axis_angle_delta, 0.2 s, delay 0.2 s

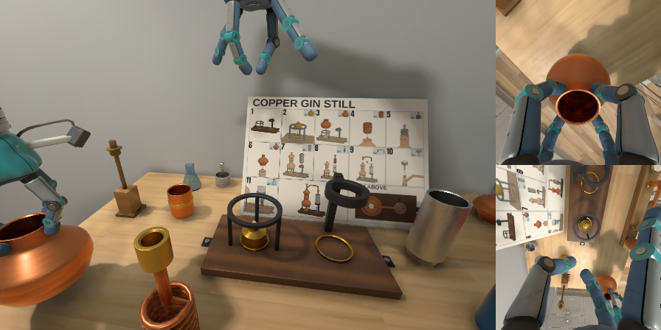R 500 -99 331, -1 0 -100, -51 86 0, 13, tips 0 -13 123, 95 0 110, 0 13 123, -96 0 109. L 440 224 133, 1 -1 -100, -16 -99 1, 49, tips 0 30 123, 31 0 123, 0 -32 123, -32 0 123. Base. Head -12 24. Camera 167 -19 322, 89 -19 -41, -21 -98 0

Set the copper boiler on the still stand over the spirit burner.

right position: 0.0 0.0 0.0; gripper: 1.2; thumb: 0.0 0.0 0.0; index: 0.2 0.0 -0.2; middle: 0.0 0.0 0.0; ring: 0.0 0.0 0.0
left position: -1.0 -1.1 8.1; rotation: 0.27 0.96 0.05 0.1; gripper: 3.5; thumb: 0.0 -1.6 -0.6; index: -2.3 0.0 -1.0; middle: 0.0 2.5 -1.1; ring: 2.5 0.0 -1.1
base: 0.0 0.0 0.0
